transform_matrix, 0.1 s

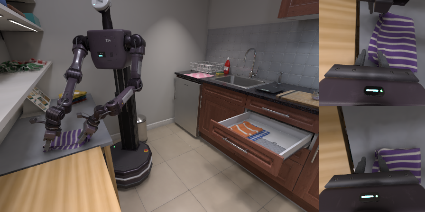R 643 -152 829, 16 -40 -90, -82 -56 10, 36. L 559 -9 830, 30 -59 -75, -82 -56 10, 36. Base. Camera 1211 607 1356, -90 -18 -39, -19 98 -2
right matrix: 0.548 -0.820 0.163 0.643 -0.722 -0.563 -0.402 -0.152 0.421 0.103 -0.901 0.829; gripper: 0.036
left matrix: 0.481 -0.822 0.305 0.559 -0.585 -0.560 -0.586 -0.009 0.652 0.104 -0.751 0.830; gripper: 0.036
base: 0.000 0.000 0.000

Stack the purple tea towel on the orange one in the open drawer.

right matrix: 0.548 -0.820 0.164 0.639 -0.722 -0.563 -0.402 -0.154 0.422 0.102 -0.901 0.845
left matrix: 0.480 -0.822 0.307 0.556 -0.586 -0.561 -0.585 -0.011 0.653 0.101 -0.751 0.846
